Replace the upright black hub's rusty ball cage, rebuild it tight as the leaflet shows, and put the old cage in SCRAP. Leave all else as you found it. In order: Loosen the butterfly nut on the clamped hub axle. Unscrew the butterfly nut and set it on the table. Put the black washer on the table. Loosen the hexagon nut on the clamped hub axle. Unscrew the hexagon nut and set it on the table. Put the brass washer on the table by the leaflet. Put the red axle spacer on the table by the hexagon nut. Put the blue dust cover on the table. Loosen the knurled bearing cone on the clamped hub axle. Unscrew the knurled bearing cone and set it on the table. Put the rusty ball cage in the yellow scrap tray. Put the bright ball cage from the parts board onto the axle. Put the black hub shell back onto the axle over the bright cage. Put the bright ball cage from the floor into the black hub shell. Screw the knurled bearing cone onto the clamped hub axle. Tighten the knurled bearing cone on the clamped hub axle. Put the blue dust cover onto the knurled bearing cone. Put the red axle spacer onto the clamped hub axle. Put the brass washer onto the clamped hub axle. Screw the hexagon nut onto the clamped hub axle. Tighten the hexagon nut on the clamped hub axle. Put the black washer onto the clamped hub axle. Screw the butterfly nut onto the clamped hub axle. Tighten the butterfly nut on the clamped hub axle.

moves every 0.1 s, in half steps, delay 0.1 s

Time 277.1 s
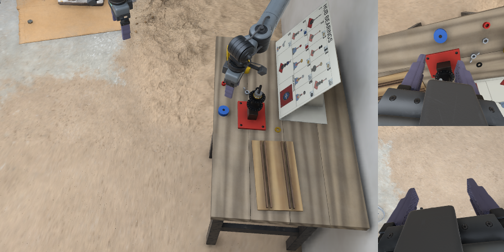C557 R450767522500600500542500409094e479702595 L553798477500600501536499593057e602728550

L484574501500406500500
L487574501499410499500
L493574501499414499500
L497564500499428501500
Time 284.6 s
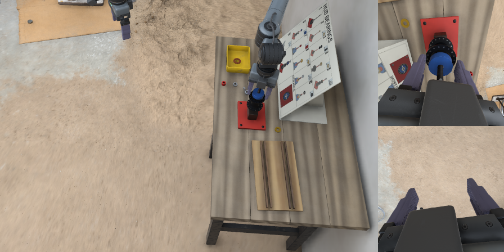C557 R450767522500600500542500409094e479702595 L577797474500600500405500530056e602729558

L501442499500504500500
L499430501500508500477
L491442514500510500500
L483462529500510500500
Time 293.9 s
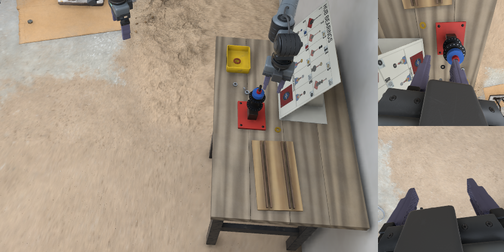C557 R450767522500600500542500409094e479702595 L590783466500600500403500526039e606729553

L549576470500492500500
L537588479500492500500
L526592484499492499500
L517594489499492499500
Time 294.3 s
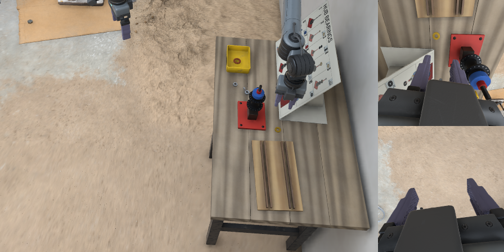C557 R450767522500600500542500409094e479702595 L600797460499600501402499521039e601728548

L511588495499494499500
L506576497499496499500
L503564497500496500500
L503552497500496500500
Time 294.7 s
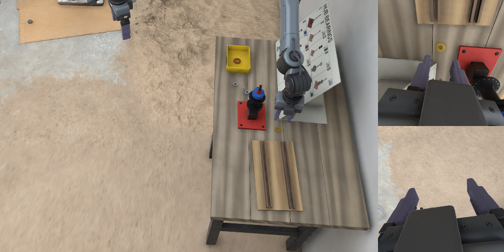C557 R450767522500600500542500409094e479702595 L602816459500600501401500516039e598727541

L501538499
L499524501
L500514500
hold
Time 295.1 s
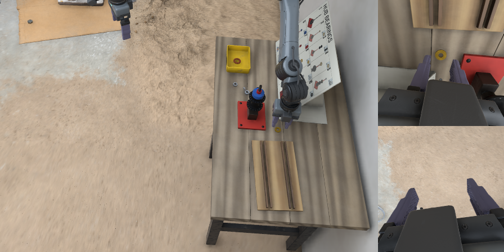C557 R450767522500600500542500409094e479702595 L602826458500600501401500515039e597725536

hold
hold
hold
L500512500
L500522500
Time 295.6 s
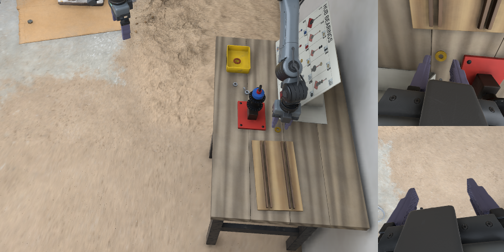C557 R450767522500600500542500409094e479702595 L603826458500600501401500515039e597725535

L500526500
L500526500
L501522501
L500514500
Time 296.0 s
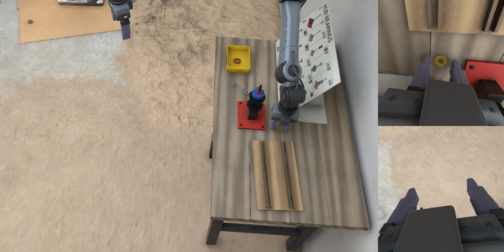C557 R450767522500600500542500409094e479702595 L603831458500600501401500515039e598724531

L500506500
hold
hold
L500500500500500500461
hold
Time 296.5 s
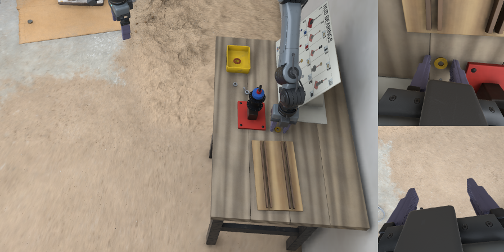C557 R450767522500600500542500409094e479702595 L603833458500600501401500515039e598723530

hold
L500500500
hold
hold
hold
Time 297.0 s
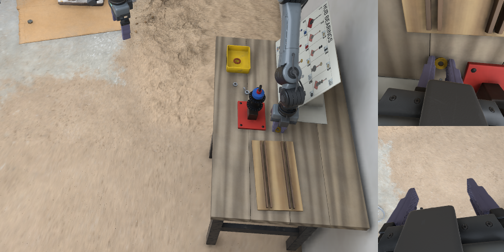C557 R450767522500600500542500409094e479702595 L603833458500600501401500515024e598723530

hold
L500480500e490506518
L500456500e488510536
L497428503500502500500
L494406503500504500500
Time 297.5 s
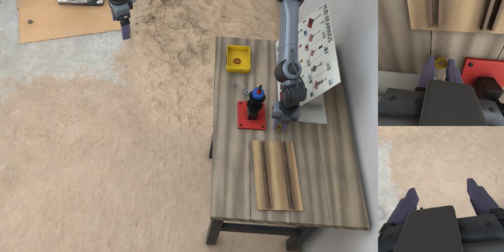C557 R450767522500600500542500409094e479702595 L603827458500600500401500515024e597725534

L490396507500508500500
L484394509500508500500
L477396513501508499500
L470398517503510500500
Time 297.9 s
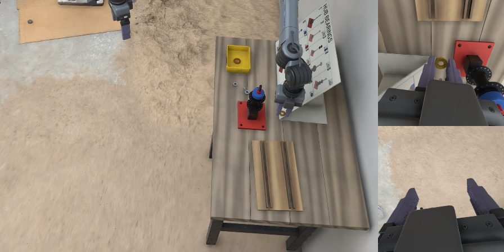C557 R450767522500600500542500409094e479702595 L600804460500600499402500520024e598728546

L458406526501510501500
L447418534501510501500
L438440539501508501500
L438464539501506499500
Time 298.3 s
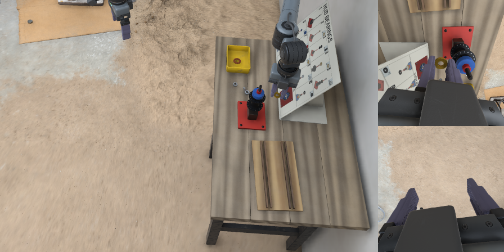C557 R450767522500600500542500409094e479702595 L590784466500600500404500527024e606729553

L445482535501506499500
L455494528
L470504517
L483506511
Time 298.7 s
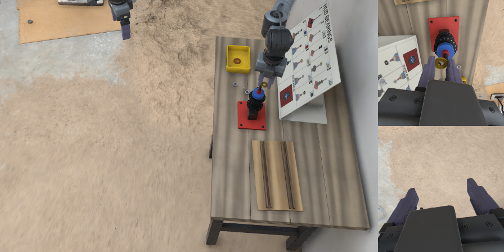C557 R450767522500600500542500409094e479702595 L579781473501600500404500530024e609729556

L493504504499502501500
hold
hold
hold
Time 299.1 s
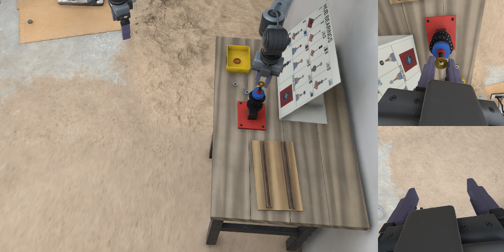C557 R450767522500600500542500409094e479702595 L578782474500600500405500530024e609729557

L500500500
hold
L500506500
L500514500
L499520501
L499522501
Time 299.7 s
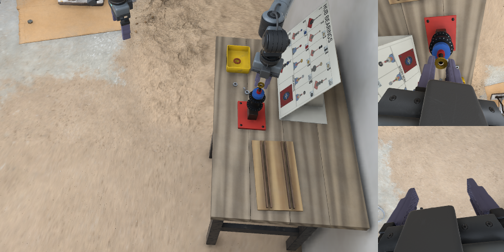C557 R450767522500600500542500409094e479702595 L578784474500600500405500530024e608729557

L501526501
L501530501
L500524500
L500514500
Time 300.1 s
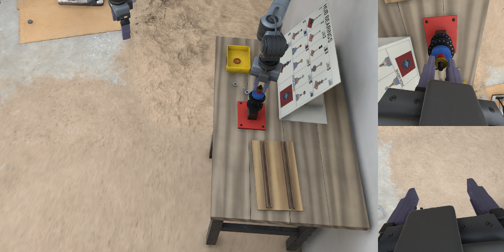C557 R450767522500600500542500409094e479702595 L578790474500600500405500530024e606729558

L500506500
hold
hold
L500500500500500500514
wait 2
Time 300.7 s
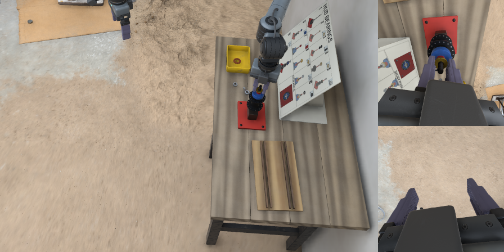C557 R450767522500600500542500409094e479702595 L578791474500600500405500530024e605729558

hold
hold
hold
L500498500
L500482500
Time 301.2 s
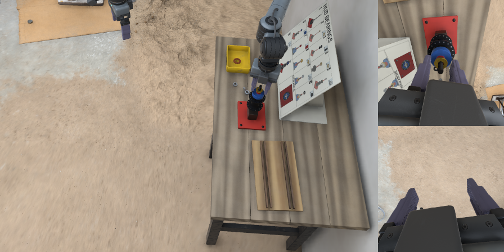C557 R450767522500600500542500409094e479702595 L578791474500600500405500530038e605729558

L500464500501500499494
L498456504501502499500
L497456514500504500500
L486468543501508501500
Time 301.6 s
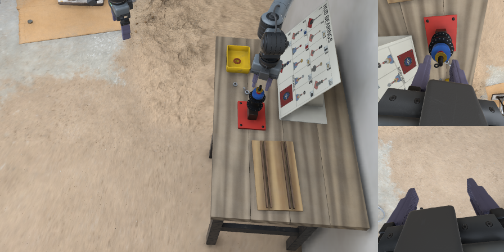C557 R450767521500600500542500409094e479702595 L577785474501600500405500531032e608729557

L474486571501510501500
L467506588500512500500
L467522594500514500500
L469540587500516500500
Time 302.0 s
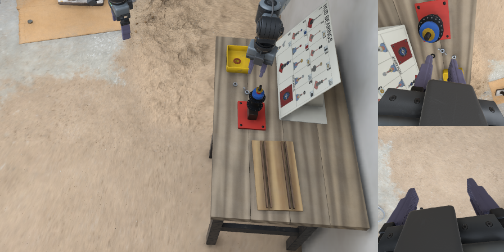C557 R450767522500600500542500409094e479702595 L572781488500600500407500538032e615728566

L471556580500516500500
L475574567501516501500
L481586553501514501500
L486592538500514500500
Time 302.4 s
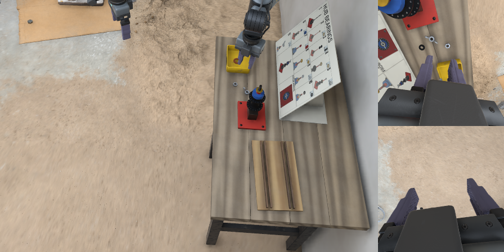C557 R450767522500600500542500409094e479702595 L566793505500600500413500549032e618726576

L491594525500514500500
L494588517499512501500e457500513
L495576513499510501500e462502506
L497562506500508500500
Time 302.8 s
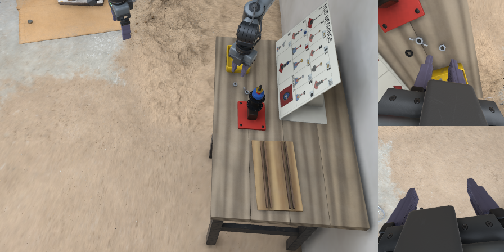C557 R450767522500600500542500409094e479702595 L564815512500600500418500558032e608726581

L500548500500506500500
L500534500
L501522501500502500500
L500510500
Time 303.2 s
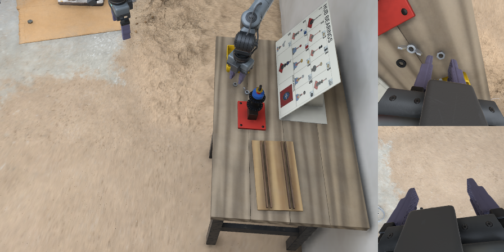C557 R450767522500600500542500409094e479702595 L564825512500600500421500561032e605727579

hold
L500500500
hold
L500500500500506500500
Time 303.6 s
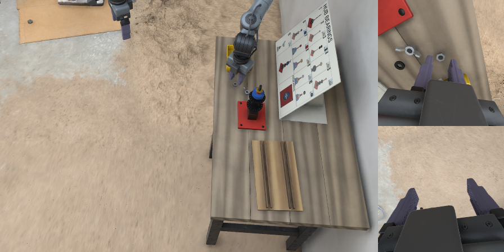C557 R450767522500600500542500409094e479702595 L564826513500600500421500561032e605727579

L500504500500534500500
L501508499500564500500
L503508500500578500500
L500508500500582500500
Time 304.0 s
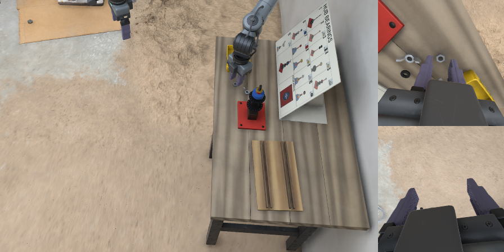C557 R450767522500600500542500409094e479702595 L564827512500600500445500583032e609727576

L500508500501582501500
L500508500501578501500
L500514500501560501500
L500520500500538500500
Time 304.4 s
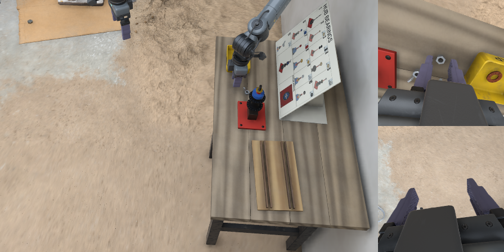C557 R450767522500600500542500409094e479702595 L564829513500600500501500600032e617727569

L500518500499518501500
L500514500499506501468
L500510500
hold
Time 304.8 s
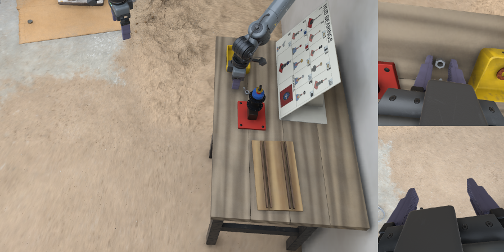C557 R450767522500600500542500409094e479702595 L564833513500600500514500599031e619728565

hold
hold
hold
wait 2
L500482500
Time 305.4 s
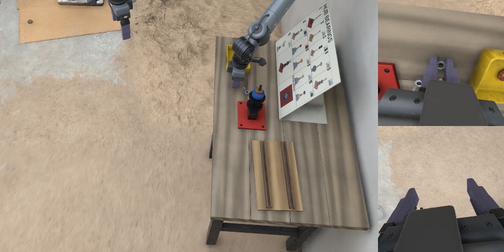C557 R450767522500600500542500409094e479702595 L564833512500600500514500599016e618728564

L500462500500494500500
L501450499501470499500
L500446497501442499500
L500446494500422500500
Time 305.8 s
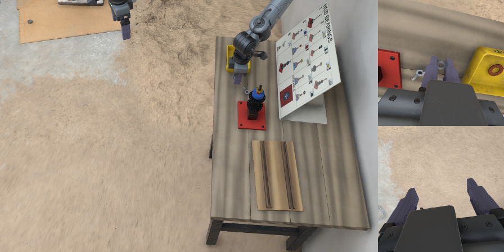C557 R450767522500600500542500409094e479702595 L564824512500600500498500600016e620727569

L503450494500412500500
L503452492500410500500
L502454490500410500500
L503456489500410497500
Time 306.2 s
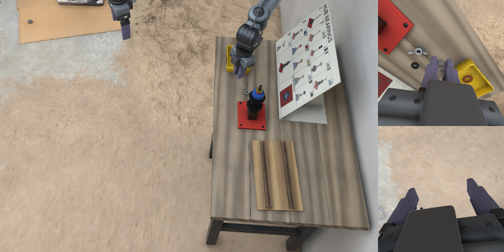C557 R450767522500600500542500409094e479702595 L564813511499600500437499578016e615726578

L506460489500410497500
L503460486500412500500
L503462486500410500500
L505462485501410499500
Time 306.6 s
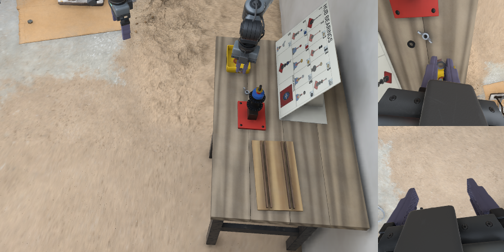C557 R450767522500600500542500409094e479702595 L565804508499600500402499520016e611726581

L506464480500412497500e491506473
L508466479499410499500e494506467
L505468479500410500500
L511470476501410499500
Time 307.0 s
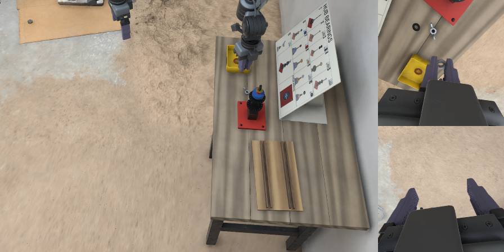C557 R450767522500600500542500409094e479702595 L566796504500600500412500453016e609727576

L511470473501410499500
L509472472500410500500e530504450
L509474472500410500500e531500463
L514476471501410499500e525498468
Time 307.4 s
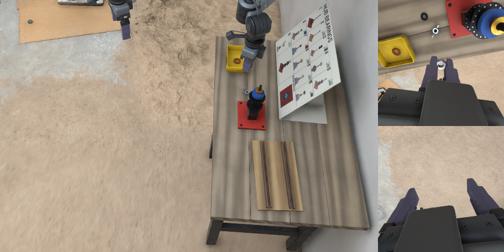C557 R450767522500600500542500409094e479702595 L569789498500600500470500405016e615728563

L512476466500408500500e515498469
L511480465500408500500e509500469
L511482462500410500500e505500470
L514484459500410500500e501498472
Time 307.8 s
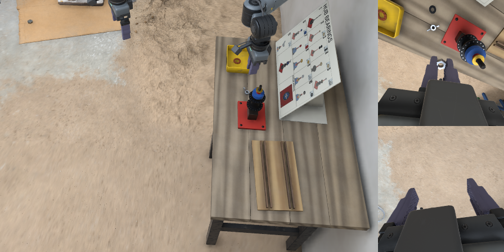C557 R450767522500600500542500409094e479702595 L571785491500600501529501404016e617728558

L514486459500408500500e497498473
L516490458499408499500e492498474
L517492457499410499500e488498476
L514494457500416500500e487500471
